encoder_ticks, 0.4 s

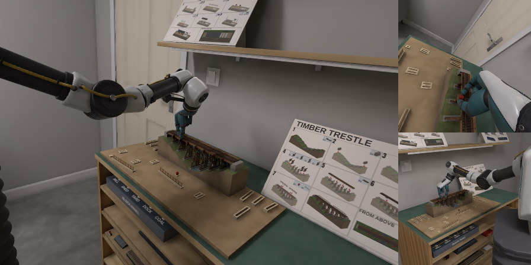R joints 53 34 48 52 -84 -59, 584 -477 140, 2 -1 -100, 79 62 1, 6, tips 15 32 124, 16 61 125, 7 45 63, -10 42 56, -22 41 51. Torso joints 410. Base. Camera -277 -765 462, 92 22 -32, 27 -96 9
2651,2439,2592,2644,1088,1377,6,15,32,124,16,61,125,7,45,63,-10,42,56,-22,41,51,410,0,0,2048

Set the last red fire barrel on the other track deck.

2640,2450,2652,2647,1065,1435,12,15,27,124,15,66,125,6,43,72,-10,40,62,-22,39,58,410,0,0,2048
